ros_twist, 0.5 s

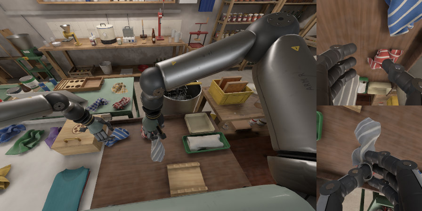R 392 -16 311, 0 0 -100, -40 91 0, 0, tips 0 -6 143, 23 3 144, 0 12 147, -23 3 144. L 480 245 201, -1 -39 -92, 100 0 -1, 40, tips 0 29 145, 23 -28 147, 0 -28 147, -23 -28 147. Base. Camera 135 -7 780, 68 -8 -73, -11 -99 0

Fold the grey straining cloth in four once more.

right_twist: {linear: {x: 0.002, y: 0.003, z: 0.035}, angular: {x: 0.00, y: 0.00, z: 0.49}}
right_gripper: {position: 0.000}
right_thumb: {thumb_x: 0.000, thumb_y: 0.000, thumb_z: 0.000}
right_index: {index_x: 0.000, index_y: 0.000, index_z: 0.000}
right_middle: {middle_x: 0.000, middle_y: 0.000, middle_z: 0.000}
right_ring: {ring_x: 0.000, ring_y: -0.002, ring_z: 0.000}
left_twist: {linear: {x: -0.057, y: -0.021, z: 0.007}, angular: {x: -0.46, y: 0.00, z: 0.00}}
left_gripper: {position: 0.039}
left_thumb: {thumb_x: 0.000, thumb_y: 0.000, thumb_z: 0.000}
left_index: {index_x: 0.000, index_y: 0.000, index_z: 0.000}
left_middle: {middle_x: 0.000, middle_y: 0.000, middle_z: 0.000}
left_ring: {ring_x: 0.000, ring_y: 0.000, ring_z: 0.000}
cmd_vel: {linear: {x: 0.000, y: 0.000}, angular: {z: 0.000}}
